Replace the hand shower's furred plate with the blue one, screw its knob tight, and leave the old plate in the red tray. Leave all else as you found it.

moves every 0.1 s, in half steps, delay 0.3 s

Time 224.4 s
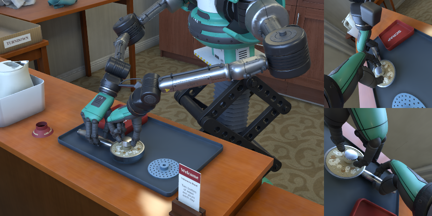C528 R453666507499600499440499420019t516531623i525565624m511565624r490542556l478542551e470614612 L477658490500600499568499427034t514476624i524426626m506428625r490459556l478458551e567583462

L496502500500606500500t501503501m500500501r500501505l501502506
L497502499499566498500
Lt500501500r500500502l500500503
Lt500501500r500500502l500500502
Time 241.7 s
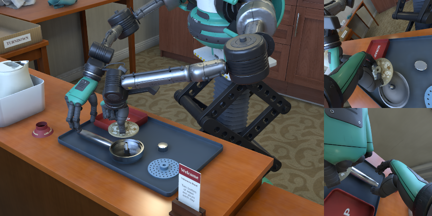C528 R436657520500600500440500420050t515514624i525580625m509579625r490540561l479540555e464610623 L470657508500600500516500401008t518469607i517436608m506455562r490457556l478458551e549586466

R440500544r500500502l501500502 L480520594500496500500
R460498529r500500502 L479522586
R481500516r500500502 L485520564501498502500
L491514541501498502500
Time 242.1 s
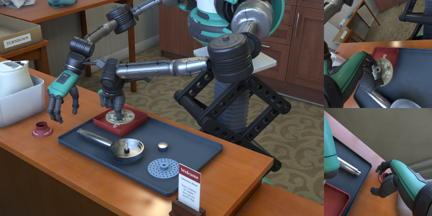C528 R420657532500600500440500420050t515514624i524580625m507579625r490540564l479539559e461608631 L466659530500600500518500402008t518469607i517436608m506455562r490457556l478458551e539588469

L496510521
L499506513
hold
L499500503
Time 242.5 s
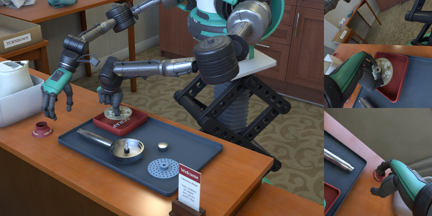C528 R418657533499600500440500420050t515514624i524580625m507579625r490540566l479539560e461608632 L464662538500600500519500402008t518469607i517436608m506455562r490457556l478458551e534590472

hold
hold
hold
hold
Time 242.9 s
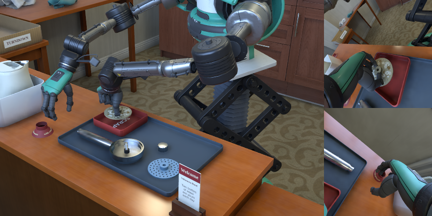C528 R418657533499600500440500420050t515514624i524580625m507579625r490540566l479539560e461608632 L463662539500600500519500402008t518469607i517436608m506455562r490457556l478458551e533591473

L503500501
L503498503e500492500
hold
hold
L502500499
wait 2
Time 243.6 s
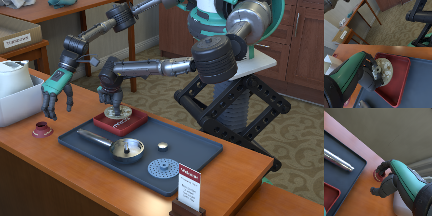C528 R419657533499600500440500420050t515514624i524580625m507579625r490540566l479539560e461608632 L464662539500600500519500402008t518469607i517436608m506455562r490457556l478458551e533590473

L505514502
L512528502
L512538502
L504534500
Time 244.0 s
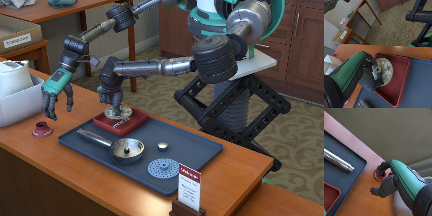C528 R419657533499600500440500420050t515514624i524580625m507579625r490540566l479539560e461608632 L464664539500600500519500402008t518469607i517436608m506455562r490457556l478458551e533590473

L501528502
L500520500
L500510500
hold
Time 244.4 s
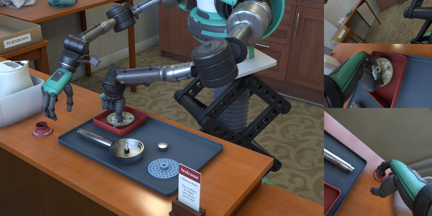C528 R418657533499600500440500420050t515514624i524580625m507579625r490540566l479539560e461608632 L465671539500600500519500402008t518469607i517436608m506455562r490457556l478458551e533593473

hold
Lt501479487i505523485
L500498500t500492496i502509496
Lt500501500i500499500
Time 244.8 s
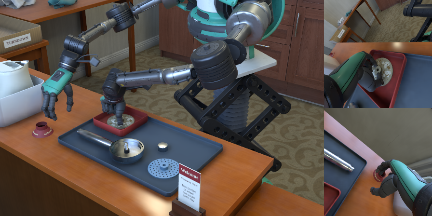C528 R419657533499600500440500420050t515514624i524580625m507579625r490540566l479539560e461608632 L465671539500600500519500402008t518469607i517436608m506455562r490457556l478458551e533594474

L500494500t500501500
L501476502t500502500i499497500
R504498498 L504456498t500503500i499497500e505476491
R515496490 L510440483t499506500i499495500m500501503r500501502l500501501e517466482
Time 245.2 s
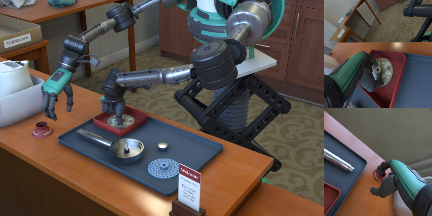C528 R418657533499600500440500420050t515514624i524580625m507579625r490540566l479539560e461608632 L465671539500600500519500402010t518470607i518435609m506455562r490457556l478458551e533594473

R530494479 L522438463499502498500t499508499i499494499m500501506r500503504l501502505
R550492464e502498478 L536456436r500501505l500501503
R563488453e503496471 L551478412500502500500m500500506r500501503l501502505
R573490447e506500463 L559496401500502500500t500501500i500499500m500500506r500499504l500501504
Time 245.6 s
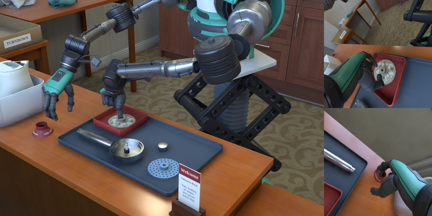C528 R421656531499600500440500420050t515514624i524580625m507579625r490540566l479539560e461608631 L467661536500600500519500402017t517475607i517430608m506456565r490458558l478459552e537588470

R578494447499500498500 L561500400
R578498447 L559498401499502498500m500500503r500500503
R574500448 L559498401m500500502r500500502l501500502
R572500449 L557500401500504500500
